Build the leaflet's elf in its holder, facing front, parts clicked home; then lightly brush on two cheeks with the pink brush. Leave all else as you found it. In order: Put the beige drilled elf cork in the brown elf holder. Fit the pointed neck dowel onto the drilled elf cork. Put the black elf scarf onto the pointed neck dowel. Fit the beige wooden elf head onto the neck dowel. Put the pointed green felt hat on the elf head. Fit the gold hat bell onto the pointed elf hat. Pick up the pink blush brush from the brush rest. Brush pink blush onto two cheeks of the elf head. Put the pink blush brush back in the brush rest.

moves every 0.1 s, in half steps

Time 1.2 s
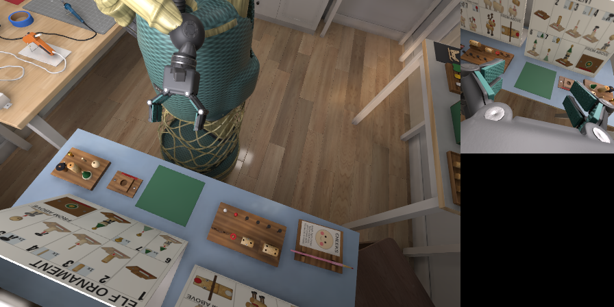C562 R476624334490563423403511521112e381529409

hold
R494504500
R483508499
R465516497501502501500
R445526496504504502500
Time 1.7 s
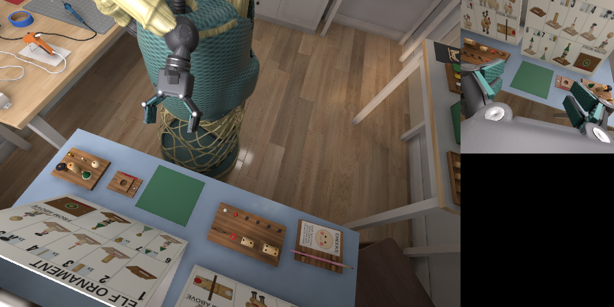C562 R472626334489564424403510522112e378530409

R428534496506504503500
R414542492506504503500
R407546493507504505500
R404546493507504505500
R405546495505506506500
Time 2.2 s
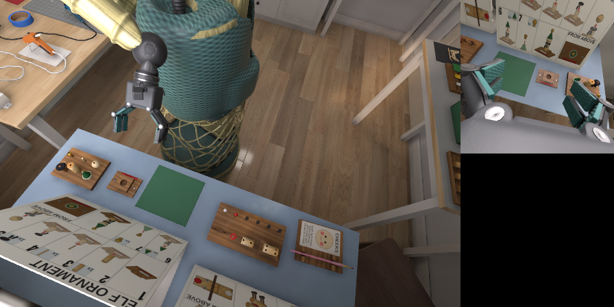C562 R448637332485567428403506525112e361537412

R404546493505506506500
R410544493506506503500
R414540492506506503500
R428534496504504504500
R448526496503502503500
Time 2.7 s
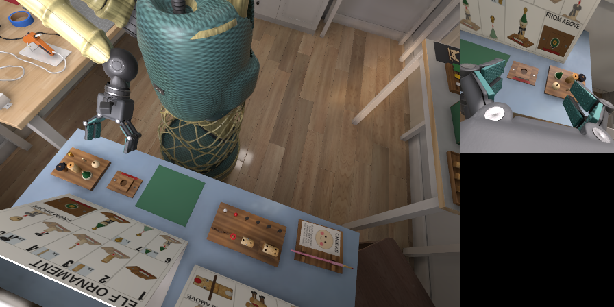C562 R424649330480570432405501530112e345545417

R469516499501502501500
R483508499501502501500
R494502500501502501500
hold
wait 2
R500498500
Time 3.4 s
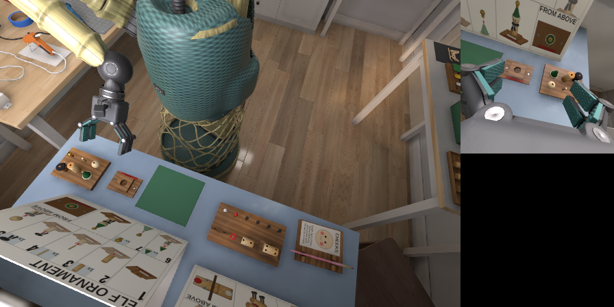C562 R419651330478571433405500531112e342547418

hold
hold
R499500499500500500494
R492502497
R479504495499500501480
R462506491497500500500
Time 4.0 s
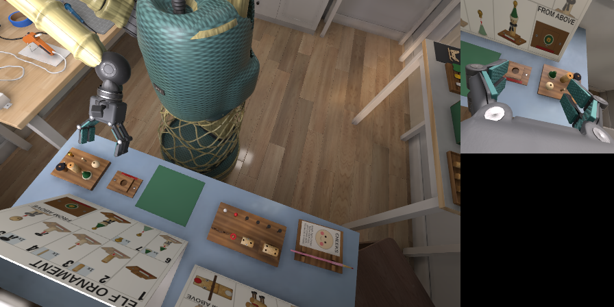C562 R417651329478570432405500531096e341548419

R447508487496500501470
R431512482493500501500
R420514478493502501468
R419514480494502503500
R430512483494500503484
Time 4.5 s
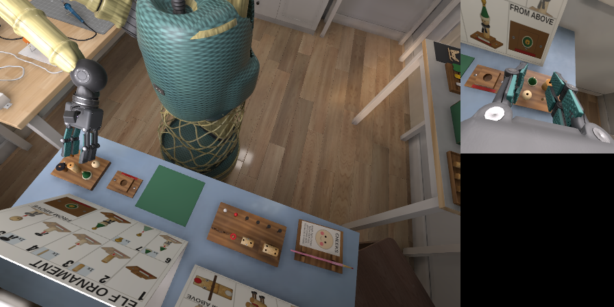C562 R398655324477566429405500532047e328557427

R448508485
R464504490497502500500
R479502495
R490502498499500501500
hold
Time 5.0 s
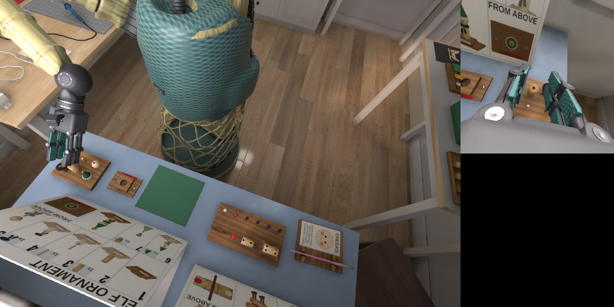C562 R389656321476564427405501532038e323561432

R501500499500500500497
hold
hold
hold
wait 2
R499506496
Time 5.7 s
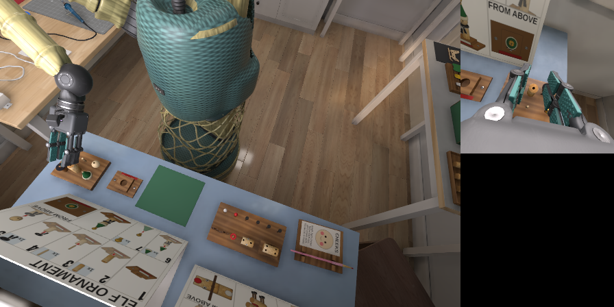C562 R389656321476564427405501532035e323561432

R496514493
R496522490
R496528490
R498524491
R499518496
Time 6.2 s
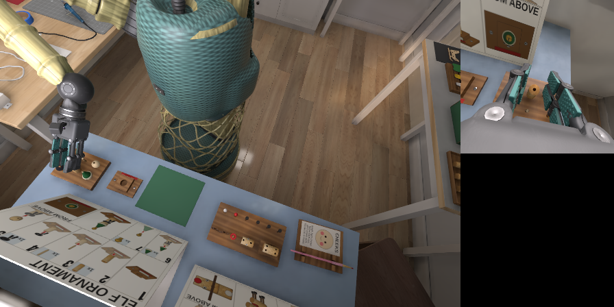C562 R388662319476565427405501532035e321565427

R500508500
hold
hold
R501500499500500500480
hold
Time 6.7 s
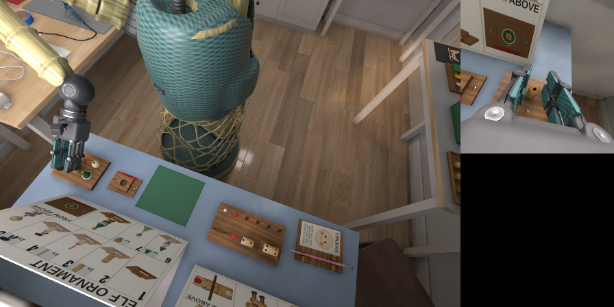C562 R388663319476565427405501532022e321566427

hold
hold
hold
hold
R500490500
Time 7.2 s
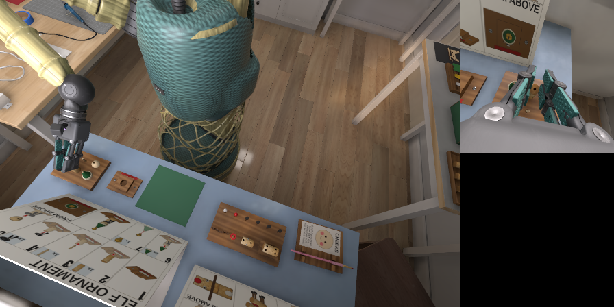C562 R388663319476565427405501532017e321566427

R500476500
R507456499
R519444497
R549456488
R579476479
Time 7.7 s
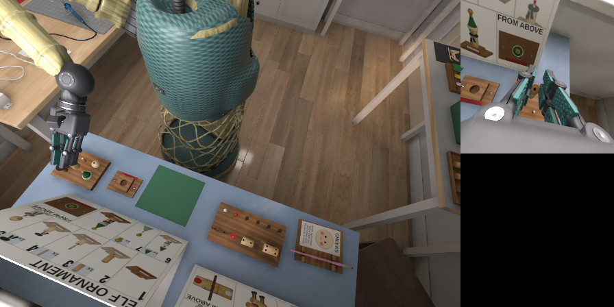C562 R395652317476565427405501532017e326558428

R593492474
R596500477499502501500
R591512478
R586524478
R569534483
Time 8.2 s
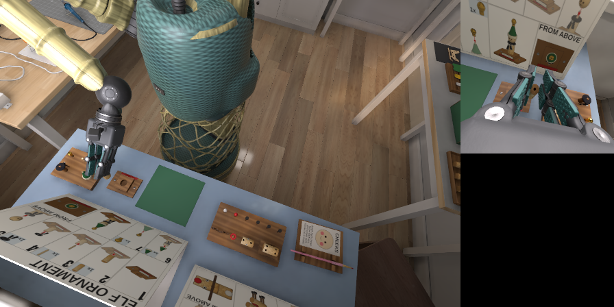C562 R420655311475564428406501533017e344553405

R554538488
R536530492
R521520494
R510508499
R503502500
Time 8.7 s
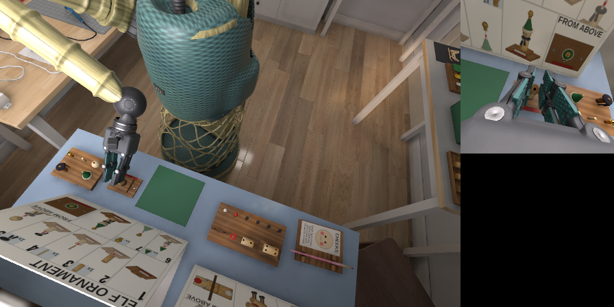C562 R427661309475564427406501533017e351556393

R500500500
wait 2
R501502499
R503506497
R503508497
R501510499
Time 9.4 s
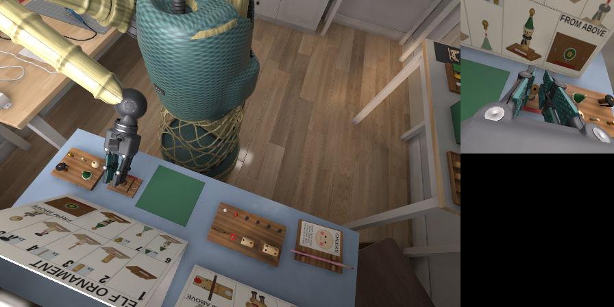C562 R427662309475564427405501533017e351557392

R500510500
R500510500
R500514500
R499518499
R499520499
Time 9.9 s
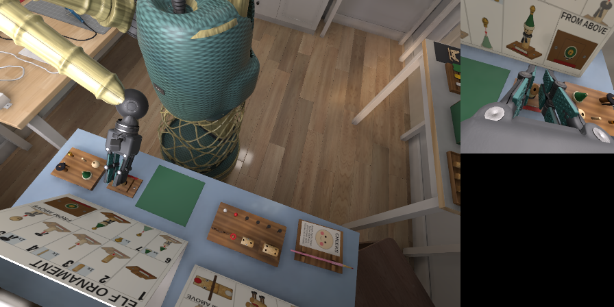C562 R428664310475564427405501533017e352558391

R499524496
R499520496
R499516496
hold
R497510494
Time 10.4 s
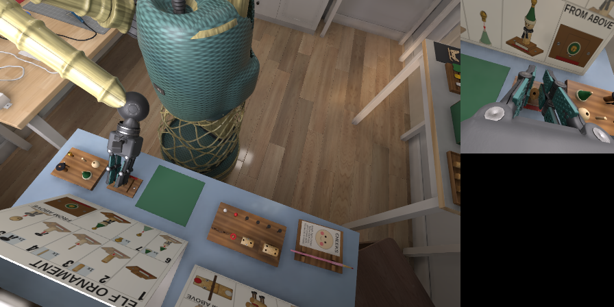C562 R428666310476564427405501533017e352559390

hold
hold
R499498496500500500500
R500486497
R509470495501500499500
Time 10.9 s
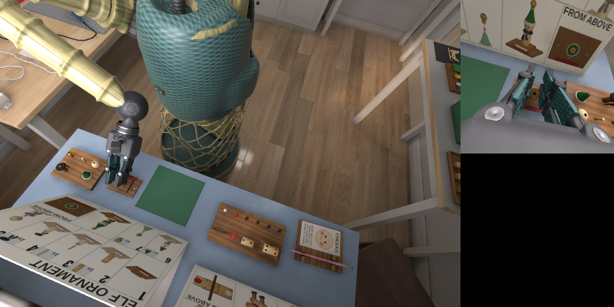C562 R428665309476565428405501533017e351559390

R521462494507500496500
R543476482517500495500
R563496471526500493500
R574506468529500490500
R569508469529500490500
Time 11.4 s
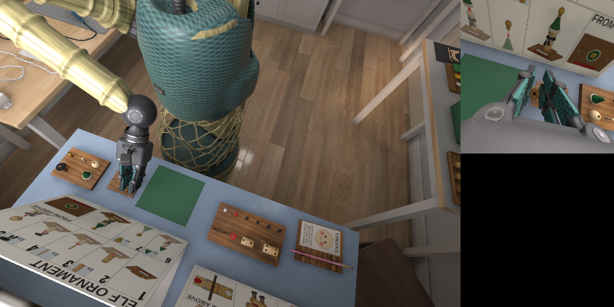C562 R441661304480578440406501533017e359557386

R552520477522498491500
R532534487513498493500
R514532495
R504522499
R500516500500500500500
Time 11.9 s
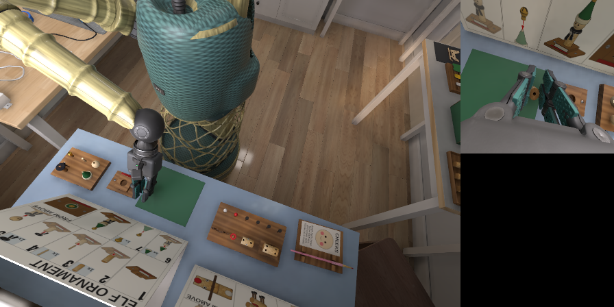C562 R449668300484585450405501532017e364562378

R499512501
hold
R500500500
hold
hold
R500502500503500500500
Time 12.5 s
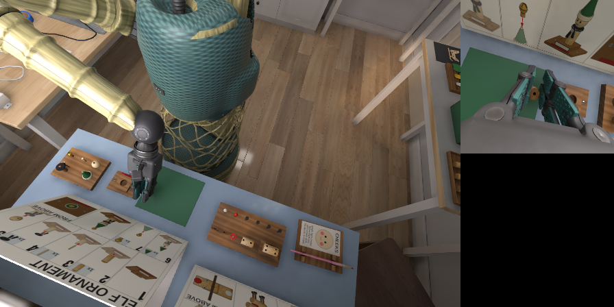C562 R449669300484585450405501532017e364563377

R500502497506500497500
R499502496507500496500
R497502497507500496500
R499502499507500499500
R500504497506500500519
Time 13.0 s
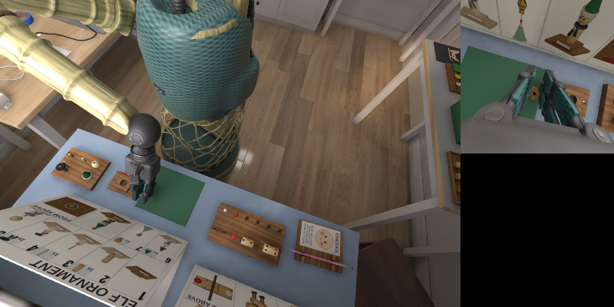C562 R448670300486588455405501532017e362565376

hold
hold
hold
hold
hold
R501498501496500501500
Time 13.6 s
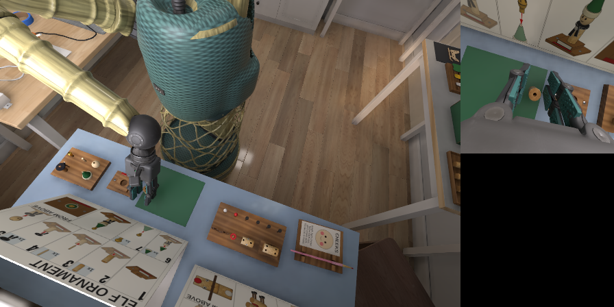C562 R448670299486589456405501532036e362565376

R500496503491500502500
R503494506484500504500
R501492507477500508500
R502490509474500510500
R504490510471500510500
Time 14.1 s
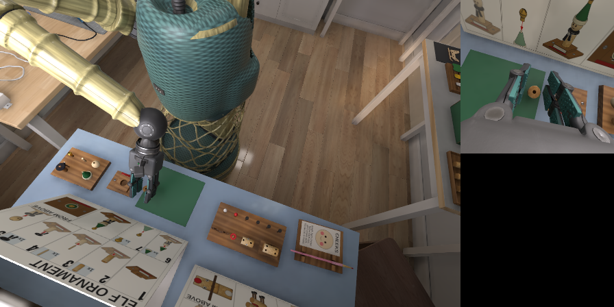C562 R448669301482581444405501532036e366560378

R504490510473500509500
R504490507476500509500
R503494506481500506500
R503496503487500504500
R500498503
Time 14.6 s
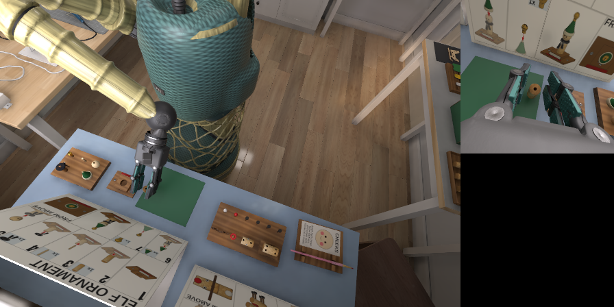C562 R449666303477565427405501532036e373556377

hold
hold
R500500500500500500479
hold
hold
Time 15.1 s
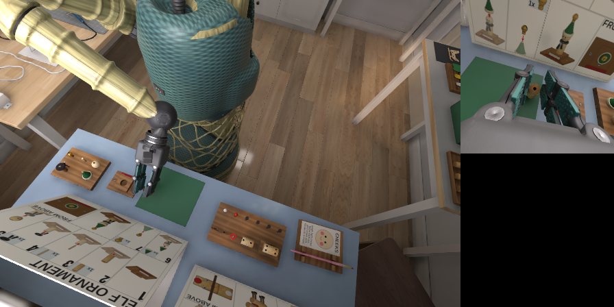C562 R449666303476564427405501532021e373556377

hold
hold
hold
R500490500
R497480500
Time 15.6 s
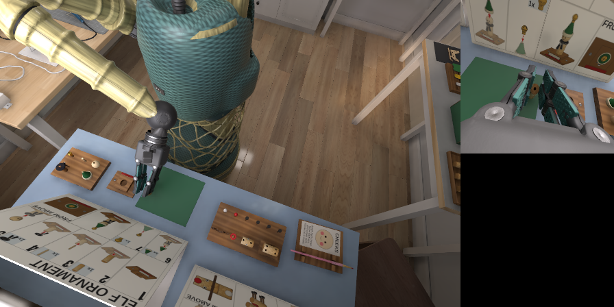C562 R449666303476564427405501532017e373556378

R483470505
R463470510
R441482516
R430498521
R431504520
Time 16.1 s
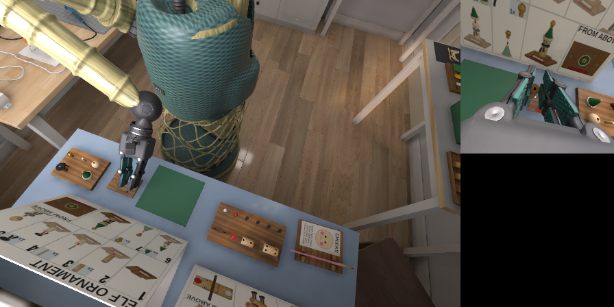C562 R440660306476564427405502532017e361553388

R440506517501502501500e457498536
R457504512e473496527
R474502507
R490500504
hold
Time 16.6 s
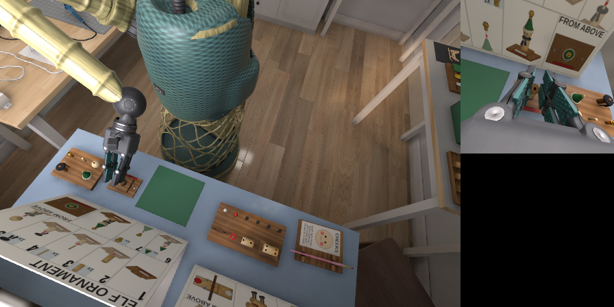C562 R427661309476564427405501532017e354553394

hold
hold
hold
R501502501
R503506503
R501508501
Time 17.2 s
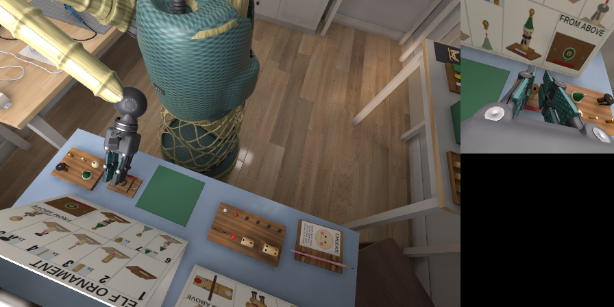C562 R427662310476564428405501533017e354553394

R500510500
R501510501
R501510501
R500510500
R500510500
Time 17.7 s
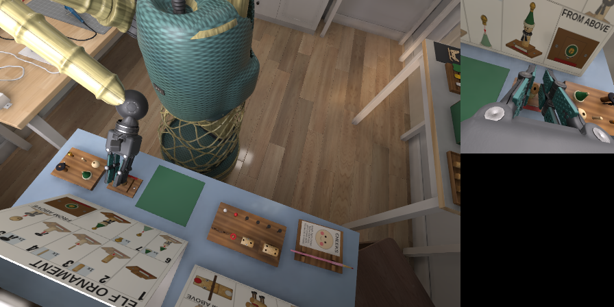C562 R427664310475564427405501533017e354555392

R500510500
R500510500
R500514500
R500516500
hold
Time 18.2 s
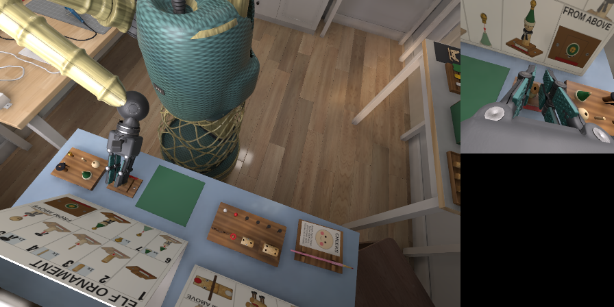C562 R428666310475564427405501533017e354556391

hold
hold
R499508501
R499502501501500499519
hold
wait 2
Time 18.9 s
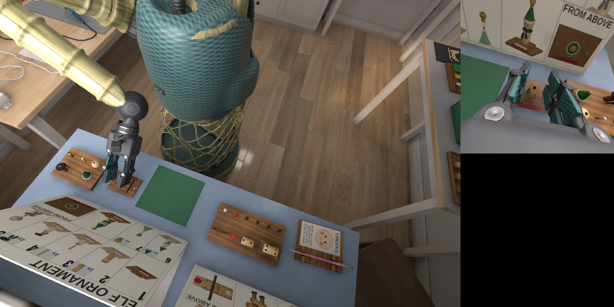C562 R427666310476564427405502533036e354556391

hold
hold
R504492507
R505484517
R500474533
